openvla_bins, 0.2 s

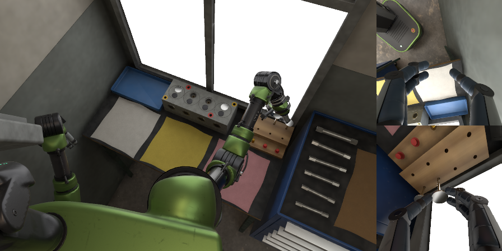R 381 -43 1228, 23 30 93, -59 -71 38, 25, tips 0 -22 145, 12 19 146, -12 21 147. L -484 52 1165, 7 44 90, -69 -63 36, 40, tips 0 29 146, 12 -28 147, -12 -28 147. Base. Camera 1247, -7 -44 -90

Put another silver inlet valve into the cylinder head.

126 124 120 128 127 127 21 128 129 128 128 127 128 128 127 127 128 128 128 128 128 128 81 128 128 128 128 128 128 128 128 128 128 128 128
